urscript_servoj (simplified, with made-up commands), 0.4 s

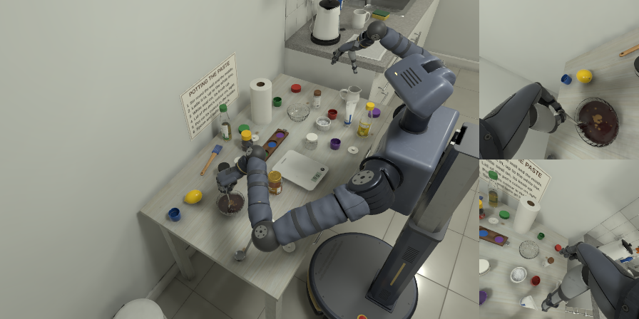R joints 16 80 16 119 73 -93 35, 440 -440 1108, 0 0 -100, 98 -21 0, 96, tips 15 -12 123, 21 106 124, 4 106 125, -13 107 122, -28 104 102. L joints 54 44 -60 106 22 -105 78, 566 299 902, -2 20 -98, -79 -60 -11, 0, tips 15 -39 123, 17 -50 125, 7 -45 63, -10 -43 56, -22 -42 51. Torso joints 678. Base. Camera -18 872 1957, 45 -51 -73, -80 -59 -7
right: servoj([0.2743, 1.4005, 0.2798, 2.0789, 1.2795, -1.6295, 0.6194])
right: rq_move(0)
right: set_thumb([0.015, -0.012, 0.123])
right: set_index([0.021, 0.106, 0.124])
right: set_middle([0.004, 0.106, 0.125])
right: set_ring([-0.013, 0.107, 0.122])
right: set_little([-0.028, 0.104, 0.102])
left: servoj([0.9488, 0.7717, -1.0523, 1.8456, 0.3804, -1.8260, 1.3542])
left: rq_move(255)
left: set_thumb([0.015, -0.039, 0.123])
left: set_index([0.017, -0.050, 0.125])
left: set_middle([0.007, -0.045, 0.063])
left: set_ring([-0.010, -0.043, 0.056])
left: set_little([-0.022, -0.042, 0.051])
set_torso([0.678])
set_base([0.000, 0.000, 0.0000])

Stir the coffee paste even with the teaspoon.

right: servoj([0.2759, 1.4023, 0.2792, 2.0782, 1.2816, -1.6296, 0.6198])
left: servoj([0.8958, 0.7894, -1.0508, 1.8658, 0.2369, -1.6430, 1.5179])
left: set_thumb([0.022, -0.069, 0.107])
left: set_index([0.023, -0.022, 0.108])
